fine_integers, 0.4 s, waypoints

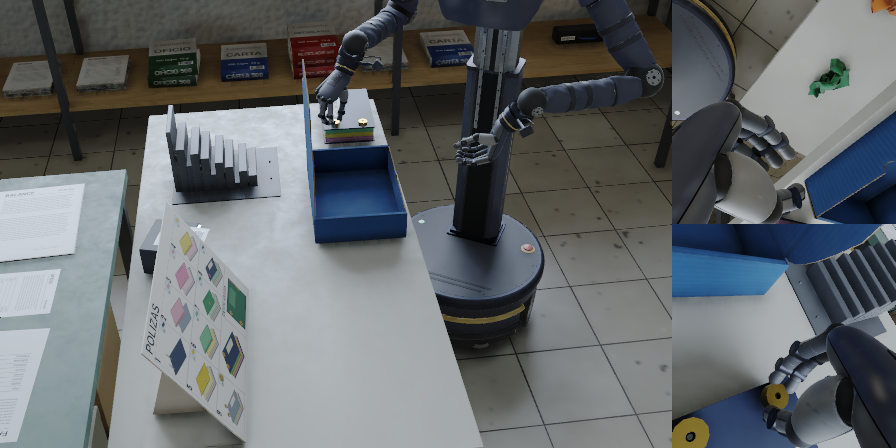R 311 -351 869, 0 0 -100, 94 -33 0, 19, tips 15 29 125, 24 63 126, 6 63 125, -10 43 56, -22 42 51. L 389 41 906, 33 -92 -21, 7 -20 98, 24, tips 15 -28 124, 21 -66 125, 4 -66 125, -12 -67 122, -28 -69 109. Base. Camera 2096 474 2046, -71 -33 -62, -41 91 -2
31127,-35120,86947,-25641,-18099,16,1863,1545,2947,12452,2415,6310,12568,576,6311,12482,-997,4300,5583,-2176,4172,5110,38873,4102,90595,17635,3029,2489,2376,1526,-2764,12395,2077,-6643,12511,393,-6636,12531,-1225,-6657,12185,-2793,-6918,10871,0,0,0

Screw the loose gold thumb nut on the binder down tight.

31132,-35065,86949,-25440,-18508,98,2339,1530,2651,12470,2424,6620,12586,612,6599,12487,-1008,4330,5556,-2099,4095,5101,38897,4135,90567,17631,3032,2486,2399,1538,-2742,12398,2074,-6649,12509,390,-6642,12528,-1223,-6662,12182,-2799,-6921,10869,7,-6,3
